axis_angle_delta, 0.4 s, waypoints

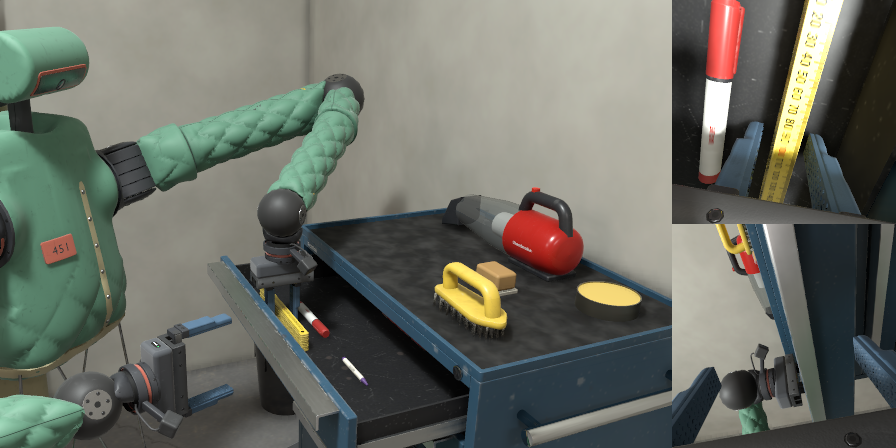R 556 -160 83, 47 88 0, 0 0 -100, 110. L 522 125 17, 0 0 -100, -71 -70 0, 36. Camera 1030 -963 606, -33 89 -32, 93 35 2

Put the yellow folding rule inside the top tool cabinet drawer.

right rotation: 0.34 -0.79 0.52 0.1
left position: -0.1 0.0 9.7
